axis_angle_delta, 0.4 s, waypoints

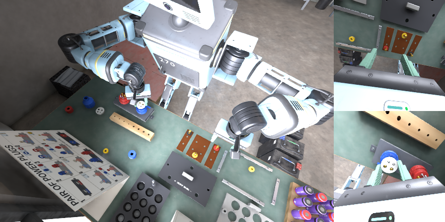R 345 -66 82, -1 0 -100, 63 -78 -1, 44. L 377 360 174, -1 -1 -100, 1 -100 1, 68. Base. Camera 686 270 754, -47 -25 -85, -51 86 3

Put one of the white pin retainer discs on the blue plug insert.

right position: 0.0 0.0 -0.5; gripper: 3.4
base: 0.0 0.0 0.0
